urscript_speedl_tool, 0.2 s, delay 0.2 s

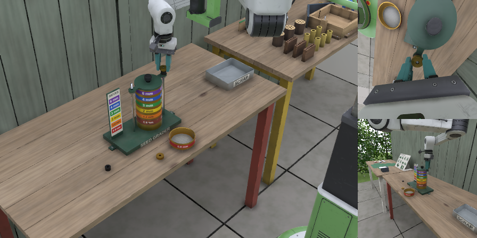R -47 944 1541, 0 100 0, -98 0 20, 29. Base. Camera 1201, 1 62 79, 100 -1 0

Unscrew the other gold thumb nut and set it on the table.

speedl(in_tool([0.000, 0.000, 0.000, 0.01, 0.01, -2.03]), a=5)
rq_move(208)
set_base([0.000, 0.000, 0.00])
